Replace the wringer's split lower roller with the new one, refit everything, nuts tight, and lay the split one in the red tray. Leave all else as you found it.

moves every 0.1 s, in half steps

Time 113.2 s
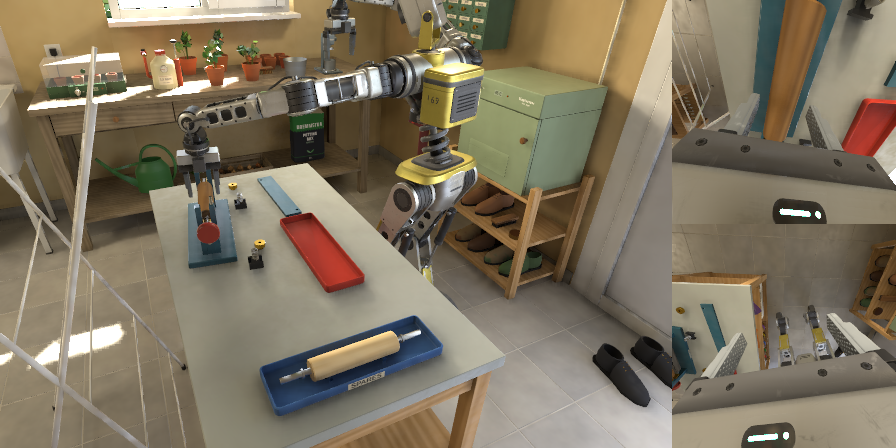C531 R504580694500600500577500564110e574536706 L405648538500600501596500527064e476576536

L498544501
L500538500
L500526500
L500516500
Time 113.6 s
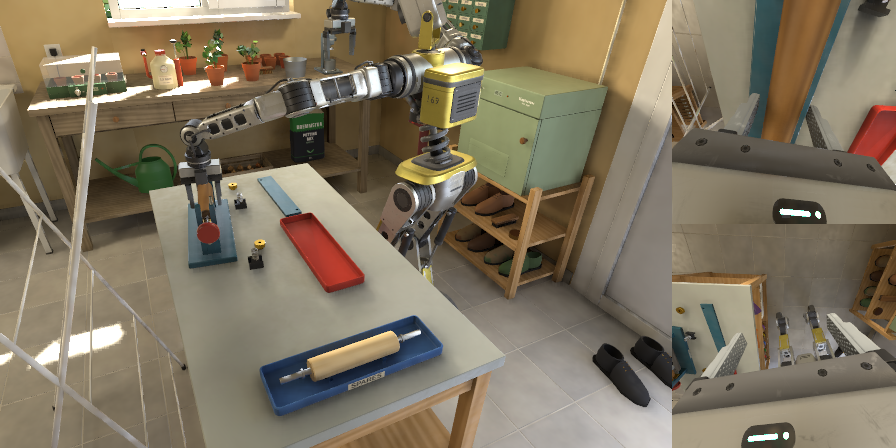C531 R504580694500600500577500564110e574536706 L405656538500600501596500527064e474578538

L500508500
hold
L500500500
L500500500500500500460
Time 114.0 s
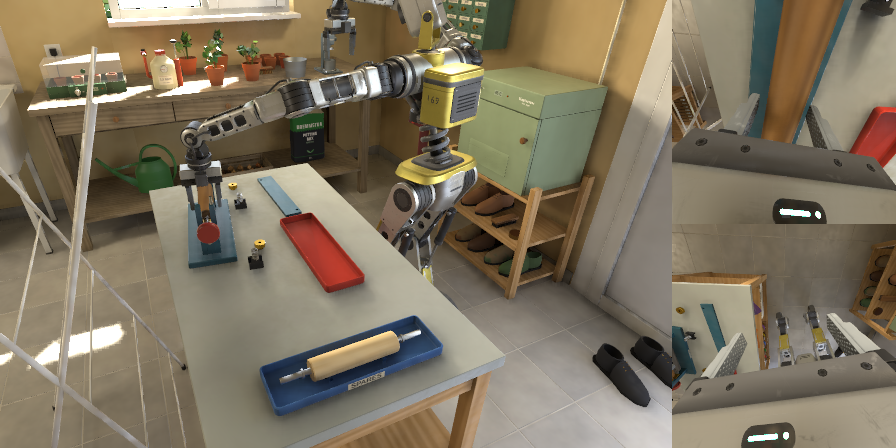C531 R504580694500600500577500564110e574536706 L405657538500600501596500526064e474578538

L500500500500500500460
L500500500500500500460
L500500500500500500490
L500500500500500500490
L500500500500500500490
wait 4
L500486500
L500470500
